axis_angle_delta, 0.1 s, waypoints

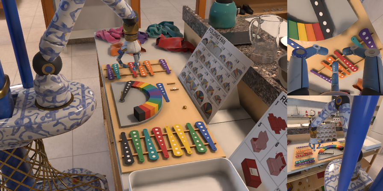R 424 202 884, -1 0 -100, -29 96 1, 40, tips 0 -28 133, 25 14 132, -24 14 132. Base. Camera 216 -1170 1573, 16 84 -52, 98 -20 -2

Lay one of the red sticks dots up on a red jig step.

position: 3.1 9.5 -3.0; rotation: 0.03 -0.11 0.99 6.0; gripper: 4.1; thumb: 0.0 0.0 0.0; index: 0.1 0.0 0.0; middle: 0.0 0.0 0.0
base: 0.0 0.0 0.0
